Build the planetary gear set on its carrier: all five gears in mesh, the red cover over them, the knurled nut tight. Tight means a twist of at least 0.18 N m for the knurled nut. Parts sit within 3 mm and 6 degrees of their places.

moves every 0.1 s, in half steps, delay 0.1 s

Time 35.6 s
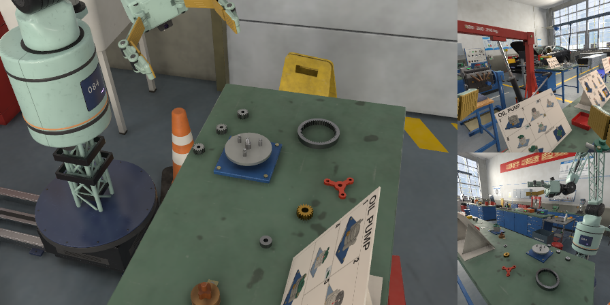C541 R478627469548511413413523456176e403509574

hold
R514510499501500504500
R537524496501498514488
R563542493503498526500
R578558491507496538472
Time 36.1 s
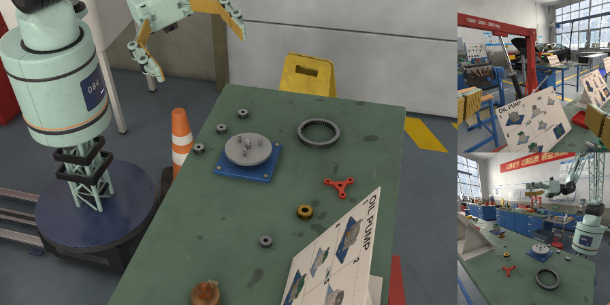C541 R483630468547515413412517455164e405510573

R586568492511494545500
R585574491516490552460
R581578492519486552465
R573574495522482549500
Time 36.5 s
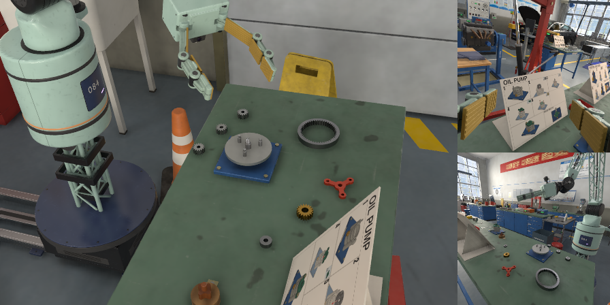C541 R500645466543535416413491452119e414514573

R567574497525478544463
R562568497527474537500
R553566496526472533463
R544558498522472524500
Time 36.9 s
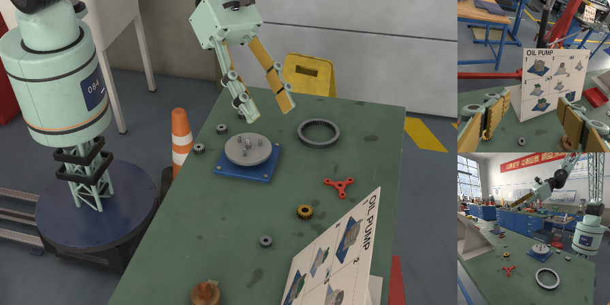C541 R513660465539559429426475438076e420518570

R537548498520474515500
R529544497519476511500
R529544495519476511500
R537556496520470509500
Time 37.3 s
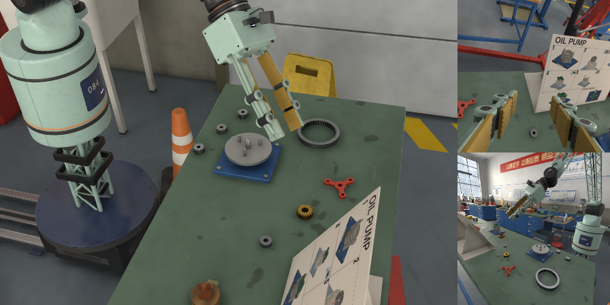C541 R520671464541572444440475424060e423522563

R546572496523462507500
R542576495522460505500
R533560494518468501500
R526540497513474497500
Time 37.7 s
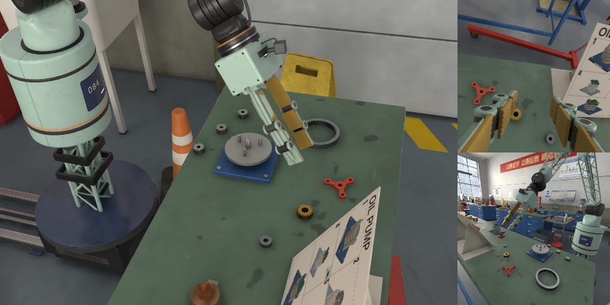C541 R528686464547581465462483409060e428531551

R522540495511478494500
R522546495512478493500
R523568497514474492500
R526586494514470489500
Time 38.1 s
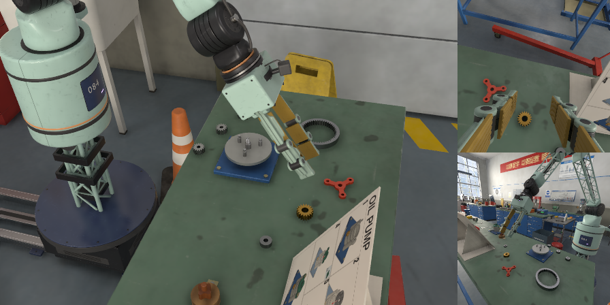C541 R532695463553582479476491403060e430539541

R523584497513474487500
R513560497508484488500
R504526499504492492500
R502510499
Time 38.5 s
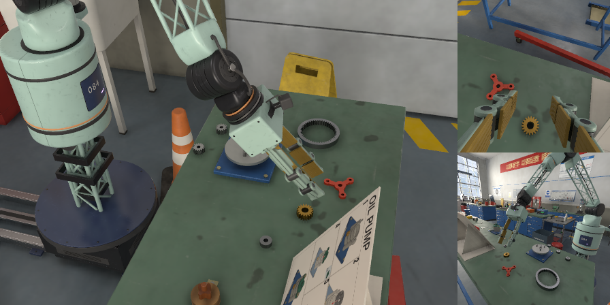C541 R536710463560580494491499400060e434553527

R499502498500500497500
hold
hold
R492526499
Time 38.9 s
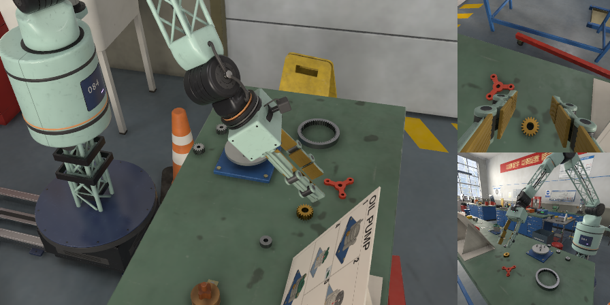C541 R536711463562579494491500400060e434554525

R485554497500498500500
R485578497
R493578498500498500491
R498568501
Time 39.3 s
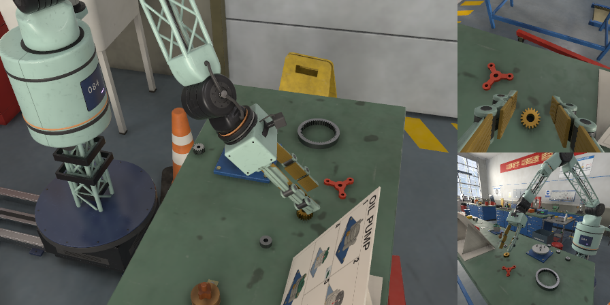C541 R534722462561579495492500400060e436560521

R500550500
R498524501
hold
R500502500
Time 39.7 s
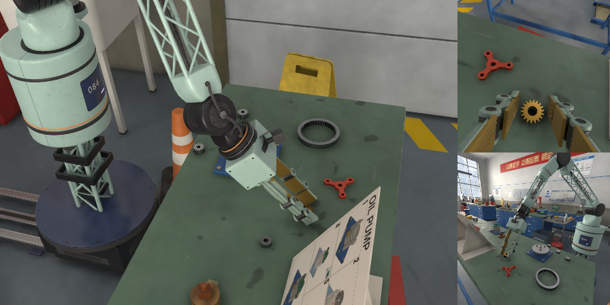C541 R534731462562579495493500400051e439567517

R500500500500500500475
hold
hold
hold
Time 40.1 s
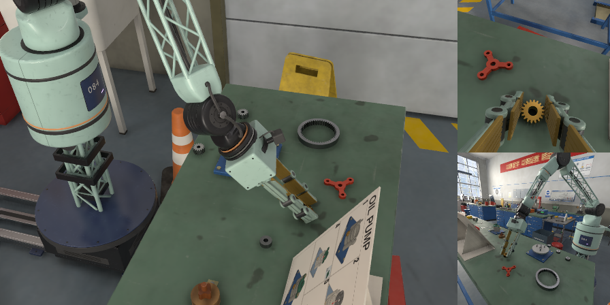C541 R534731462562579495493500400038e439567517

hold
hold
R498474504
R493448513500496500500
R478426536500492500500
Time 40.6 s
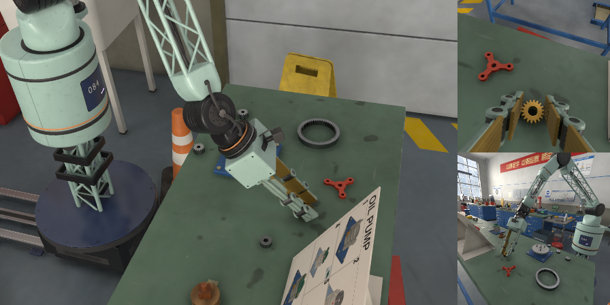C541 R534728463562578495493500400038e438566518

R462428558501488502500
R452438577501486502500
R446450587501484502500
R444464594504480502500
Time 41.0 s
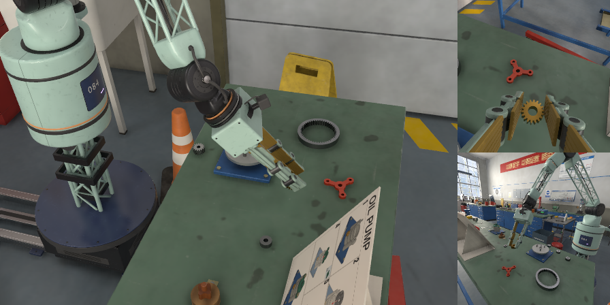C541 R526714475562578498500498400038e432552526

R442472598504478502500
R442478598504480502500
R442484598504480502500
R442490598504482502500
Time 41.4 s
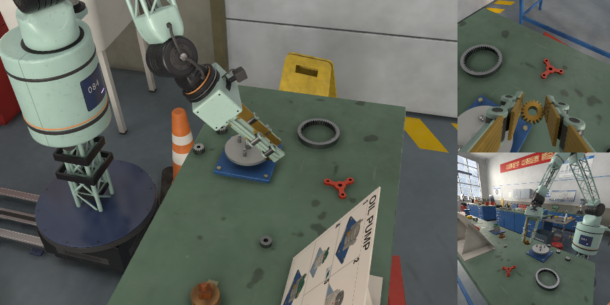C541 R514708494562578505511498401038e425540534

R444498594505484503500
R455506575504488502500
R467510552504490502500
R486510527
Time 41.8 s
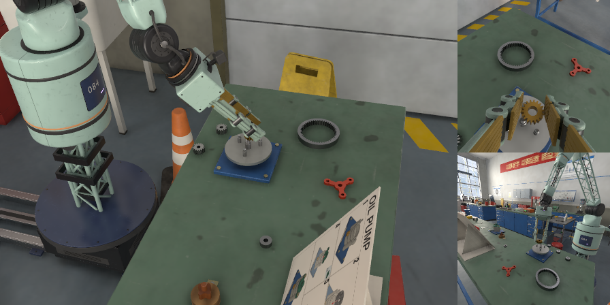C541 R503708511561579510519498402038e421534539

hold
hold
hold
R496502498
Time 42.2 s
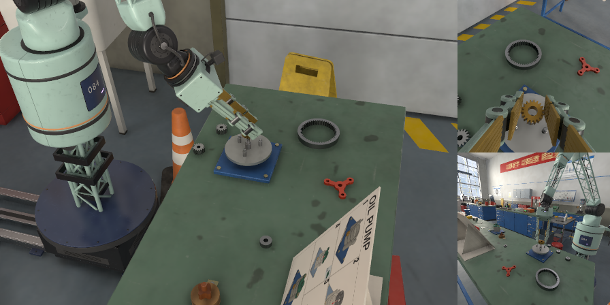C541 R503709513560579513522500402038e421534539

R492504496500498500500
hold
hold
hold
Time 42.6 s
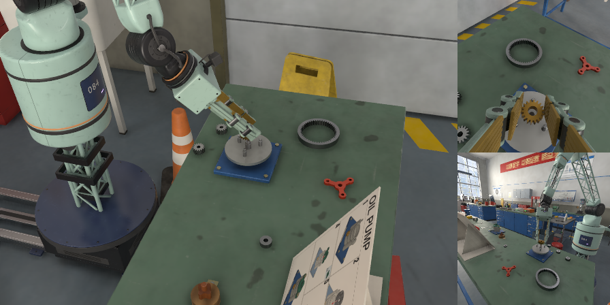C541 R501709513560579514523500403038e420535538

hold
R500504500
R500508500
R500512500
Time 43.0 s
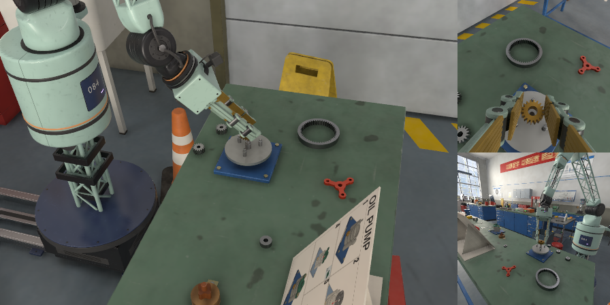C541 R502710513560579514523500403038e420535538

R500512500
R500512500
R500512500
R499510498
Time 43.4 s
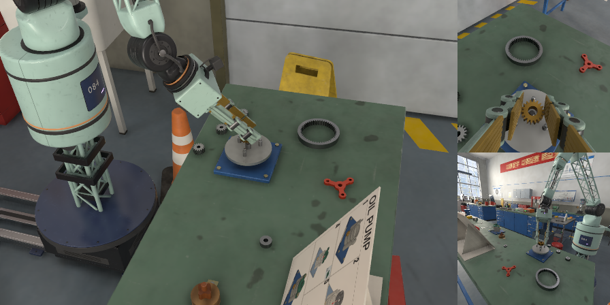C541 R502712513560579514523500403038e422537536

R499510498
R500510500
R500510500
R500510500
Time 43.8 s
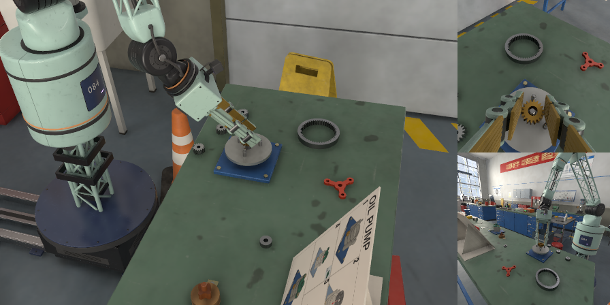C541 R502715513560579514523500403038e423538535

R498510501
R500512500
R500512500
R500512500
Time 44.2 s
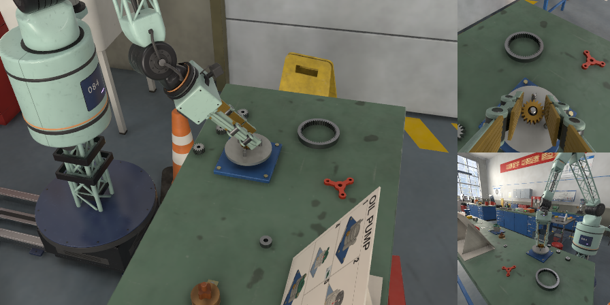C541 R502717513560578514523500403038e424540533

R500510500
R499510498
R499510498
hold
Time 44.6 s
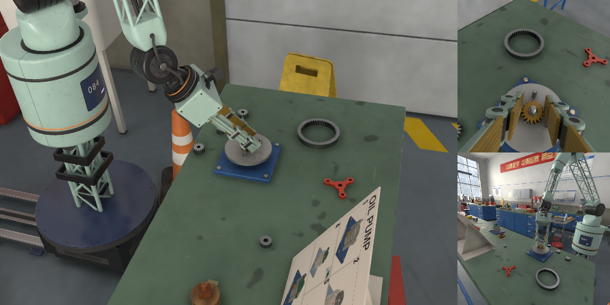C541 R502719513560579514523500403038e425542532

R500502500
hold
hold
R500500500
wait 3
R500500500500500500515
R500500500500500500509
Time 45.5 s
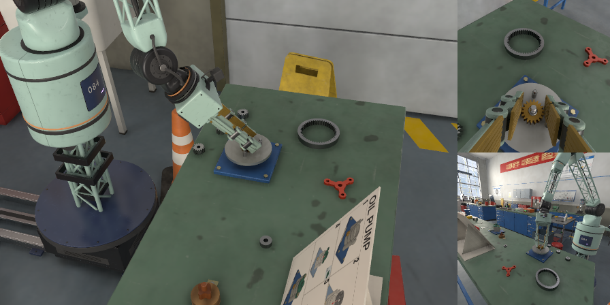C541 R502720513560579514523500403038e425542532

hold
hold
R500492500
R500470500
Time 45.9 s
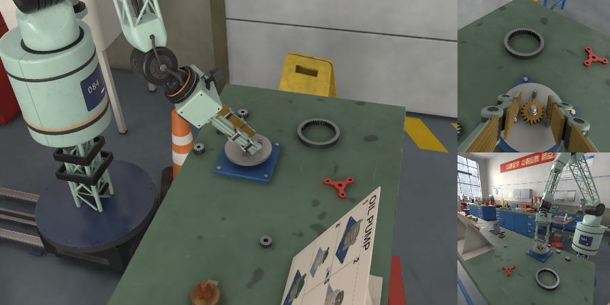C541 R502720513560579514523500403047e425542532

R499448508500496500500
R497434531500484500500
R497442557500472500503
R495466581501462502500
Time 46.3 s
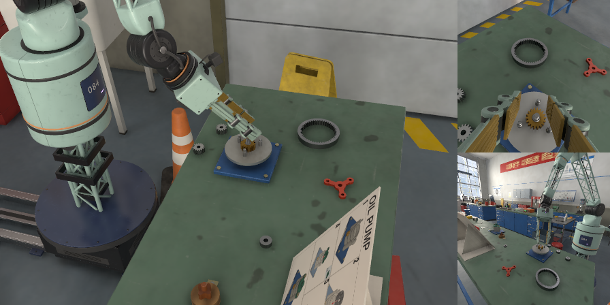C541 R501709517559579517529499404047e421535537

R496494598501454502506
R497516605503448500500
R496526603503446500500
R493534600503448500500
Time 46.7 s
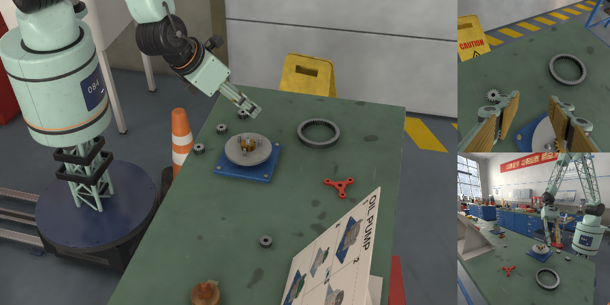C541 R500708536551579534557498418053e423533543

R494540597503450500500
R495548589504456502500
R496550578504464502500
R497544557503474500500
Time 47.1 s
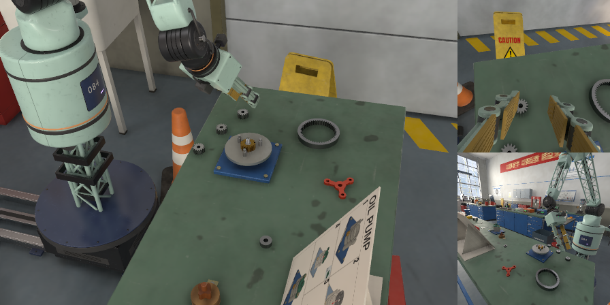C541 R499716555537579548580499441053e433539544

R496532534503484500500
hold
R500504503
hold
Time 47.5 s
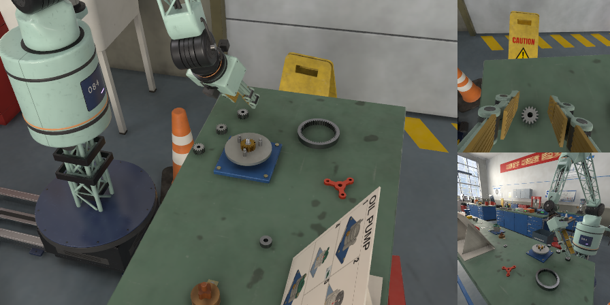C541 R499722561532579553586500449053e441544544

hold
R497524500500506500500
R494544499500510500492
R494550499500508500500
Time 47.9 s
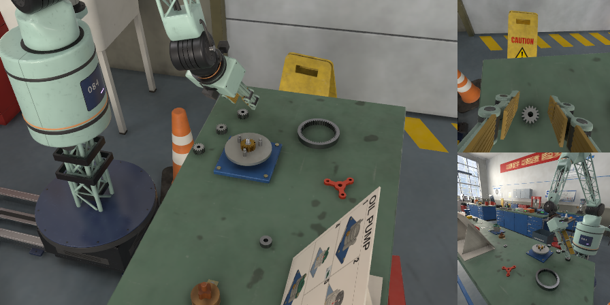C541 R498724561533579552585500447053e441545543

R496538498
R499520498
R500508500
hold
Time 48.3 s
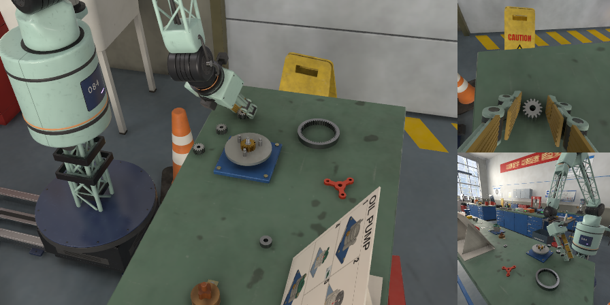C541 R498731561534579552583500445045e444551539

R498500501500502500475
hold
hold
hold
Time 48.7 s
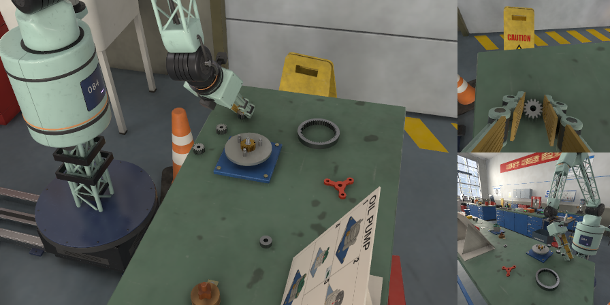C541 R498731561535579551583500444032e444551539

hold
hold
R503474495500502500500
R504448486500508500500
R507432461498520501500
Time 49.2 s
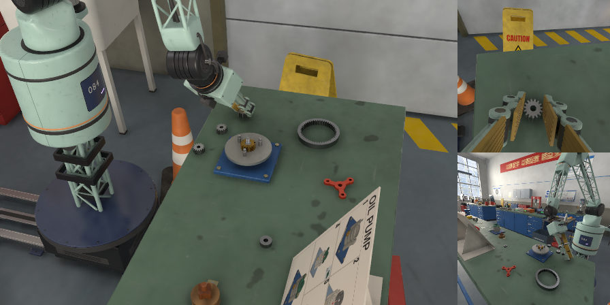C541 R498728560535579551582500443032e443550540

R515434432499530498500
R520444410502536499500
R522456400502542499500
R525470397499544498500
